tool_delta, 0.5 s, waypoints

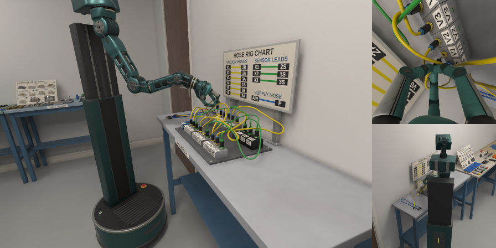R 151 212 1030, 62 73 27, -66 31 68, 2, tips 0 -10 151, 6 3 150, -10 6 151. Base. Camera 1230, -2 30 95, 100 6 0

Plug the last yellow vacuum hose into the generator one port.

R504501505500501500498t500504498i498499499m504498498 B500500500
